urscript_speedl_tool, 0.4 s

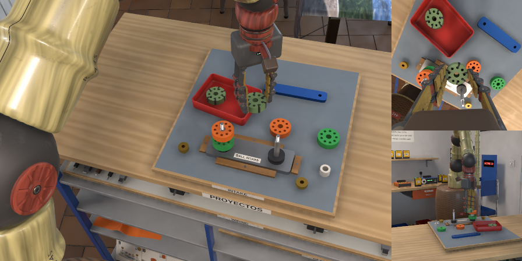R 65 732 673, 0 100 -1, 96 0 27, 47. Camera 868, -7 78 62, 100 9 0

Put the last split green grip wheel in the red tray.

speedl(in_tool([0.166, -0.016, 0.090, 0.00, 0.01, -1.36]), a=5)
rq_move(182)
